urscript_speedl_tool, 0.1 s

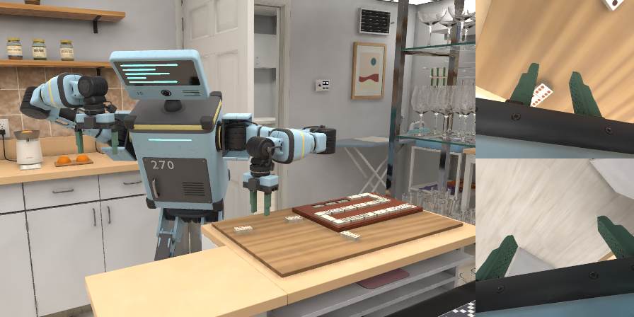R -466 207 1270, 0 100 0, 99 0 -15, 110. L 72 402 1218, 0 100 1, 76 0 -65, 43. Base. Camera 470, 0 18 98, 100 1 0

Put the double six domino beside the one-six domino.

speedl(in_tool([0.000, 0.000, 0.000, 0.00, 0.00, 0.00]), a=5) # right
rq_move(0) # right
speedl(in_tool([-0.160, 0.000, 0.045, 0.01, 0.03, 1.32]), a=5) # left
rq_move(156) # left
set_base([0.000, 0.000, 0.00])
